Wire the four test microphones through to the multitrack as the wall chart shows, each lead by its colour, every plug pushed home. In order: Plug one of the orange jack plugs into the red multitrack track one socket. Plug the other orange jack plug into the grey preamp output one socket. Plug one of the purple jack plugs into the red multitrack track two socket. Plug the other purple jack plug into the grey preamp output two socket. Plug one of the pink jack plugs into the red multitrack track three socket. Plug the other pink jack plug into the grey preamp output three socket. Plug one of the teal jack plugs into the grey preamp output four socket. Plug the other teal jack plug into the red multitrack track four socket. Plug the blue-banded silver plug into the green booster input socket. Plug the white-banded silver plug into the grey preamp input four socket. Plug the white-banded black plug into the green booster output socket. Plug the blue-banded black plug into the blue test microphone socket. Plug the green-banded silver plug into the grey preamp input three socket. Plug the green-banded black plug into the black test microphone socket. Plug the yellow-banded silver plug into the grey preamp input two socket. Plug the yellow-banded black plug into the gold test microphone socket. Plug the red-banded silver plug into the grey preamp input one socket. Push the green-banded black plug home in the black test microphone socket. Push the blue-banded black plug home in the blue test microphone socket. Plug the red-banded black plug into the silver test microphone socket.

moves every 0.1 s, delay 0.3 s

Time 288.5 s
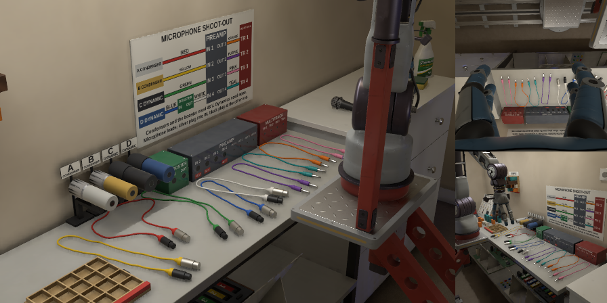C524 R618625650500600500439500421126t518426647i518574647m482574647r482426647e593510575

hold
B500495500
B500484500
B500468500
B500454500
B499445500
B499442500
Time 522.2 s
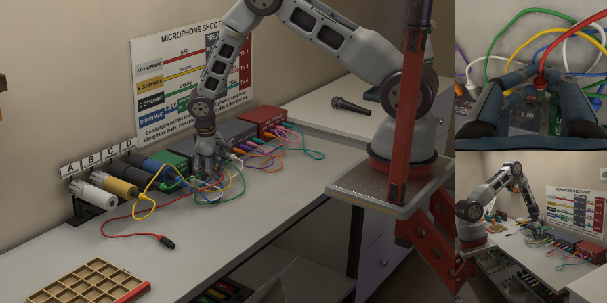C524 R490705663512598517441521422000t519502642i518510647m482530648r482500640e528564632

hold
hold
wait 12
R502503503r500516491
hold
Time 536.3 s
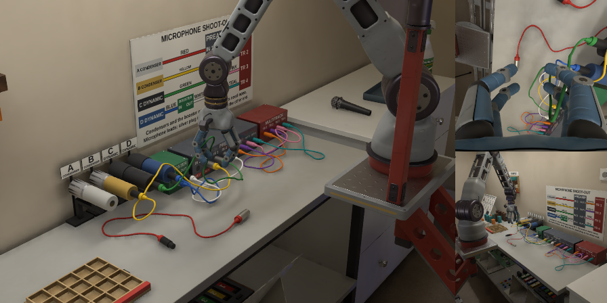C524 R494668610500600500406500535043t519471647i518529647m482529647r482471647e550530603

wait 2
R500500500500500502500t500497500i500502500m500502500r500497500
R500499500501500505500t500494500i500506500m500506500r500493500
R500497501502500508500t500491500i500509500m500509500r500490500
R500495502502500511500t500490500i500511500m500511500r500489500
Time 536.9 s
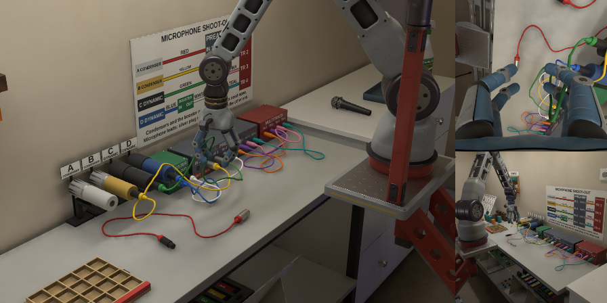C524 R494668610500600500406500535043t519471647i518529647m482529647r482471647e550530603

R499491505502500513500t500489500i500512500m500511500r500489500
R498486507502501515500t500489500i500512500m500512500r500488500
R497483509502501515500t500491500i500509500m500510500r500491500
R496482510503501514500r500494500
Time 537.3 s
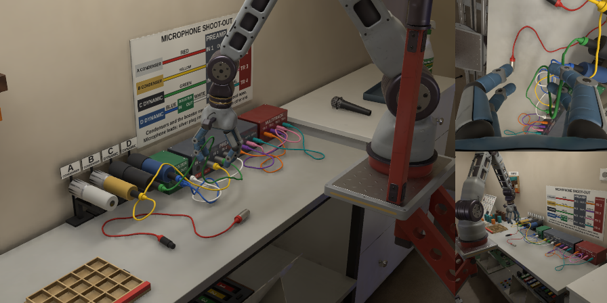C524 R494667611487599502407487535063t519460647i518539647m482539647r482461647e555526602

R495480511503501512500
R494479511502501510500
R494479512502500506500
R494480512501500503500i500501500
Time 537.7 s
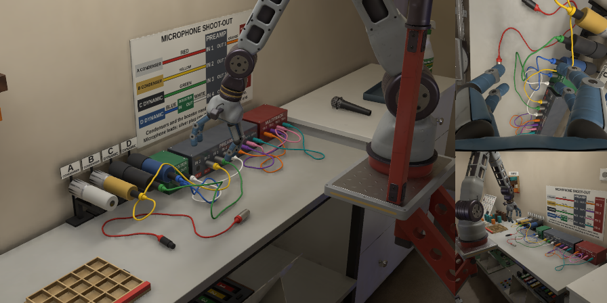C524 R491660615467594506413467536084t519450647i518549647m482550647r482450647e564521602

R494482510501500501500
R495485508
R497489506
R498492505
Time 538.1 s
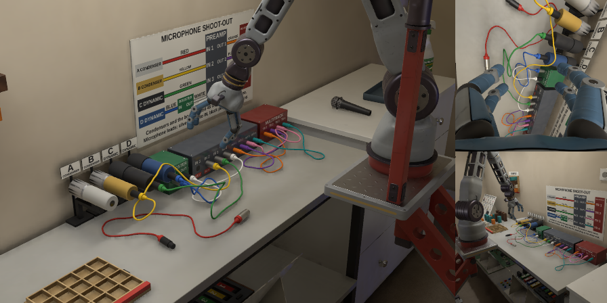C524 R489651620460591508416460535085t519449647i518550647m482551647r482450647e570518603

hold
hold
hold
R503500498500501498500t500504500i500497500m500498500r500503500
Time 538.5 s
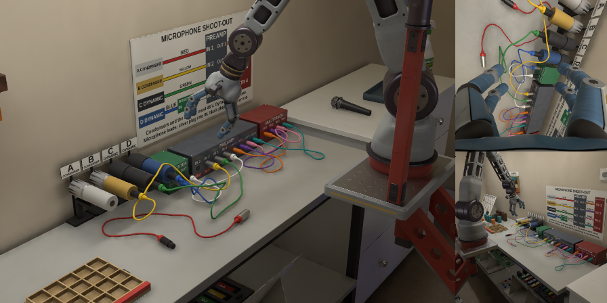C524 R488647622460591509416459535085t519449647i518550647m482551647r482450647e572518603

R506501496499502496500t500507500i500494500m500494500r500507500
R511505493498503494500t500510500i500491500m500491500r500510500
R516512491498504491500t500509500i500489500m500489500r500511500
R520521489497505488500t500506500i500489500m500489500r500511500
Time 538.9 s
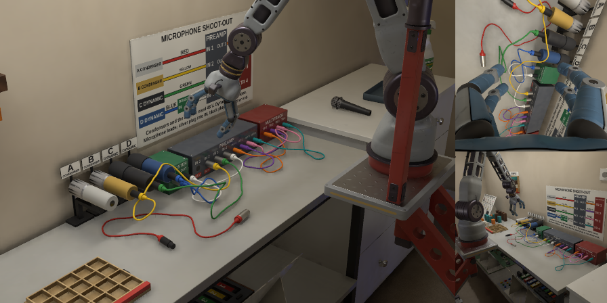C524 R488646621461592509415461536082t519452647i518549647m482550647r482451647e573518603

R521530487496505487500t500505500i500488500m500488500r500511500
R522537487496506487500t500507500i500488500m500488500r500512500
R523541487496506486500t500509500i500489500m500488500r500511500
R521542488496505487500t500511500i500495500m500494500r500505500
